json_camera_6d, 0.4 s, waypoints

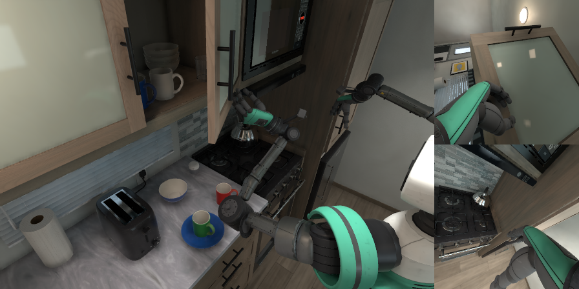R 528 -110 1078, 0 83 56, -8 -56 82, 96, tips 15 -12 123, 21 106 124, 4 106 125, -13 107 122, -28 104 102. L 84 -176 845, -50 -84 22, 74 -28 61, 26, tips 15 -27 124, 24 -68 125, 6 -67 125, -10 -40 66, -21 -39 60. Camera 983, 0 -83 -56
{"right": {"position": [0.528, -0.110, 1.078], "rotation": [-0.997, 0.041, -0.068, -0.079, -0.561, 0.824], "gripper": 0.096, "thumb": [0.015, -0.012, 0.123], "index": [0.021, 0.106, 0.124], "middle": [0.004, 0.106, 0.125], "ring": [-0.013, 0.107, 0.122], "little": [-0.028, 0.104, 0.102]}, "left": {"position": [0.084, -0.176, 0.845], "rotation": [0.446, -0.471, -0.761, 0.740, -0.285, 0.610], "gripper": 0.026, "thumb": [0.015, -0.027, 0.124], "index": [0.024, -0.068, 0.125], "middle": [0.006, -0.067, 0.125], "ring": [-0.010, -0.040, 0.066], "little": [-0.021, -0.039, 0.060]}}

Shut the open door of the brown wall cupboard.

{"right": {"position": [0.528, -0.110, 1.078], "rotation": [-0.997, 0.042, -0.068, -0.080, -0.560, 0.824], "gripper": 0.096, "thumb": [0.015, -0.012, 0.123], "index": [0.021, 0.106, 0.124], "middle": [0.004, 0.106, 0.125], "ring": [-0.013, 0.107, 0.122], "little": [-0.028, 0.104, 0.102]}, "left": {"position": [0.005, -0.187, 0.860], "rotation": [0.414, -0.634, -0.653, 0.595, -0.355, 0.721], "gripper": 0.026, "thumb": [0.015, -0.026, 0.124], "index": [0.024, -0.067, 0.125], "middle": [0.006, -0.068, 0.125], "ring": [-0.010, -0.040, 0.066], "little": [-0.021, -0.039, 0.060]}}
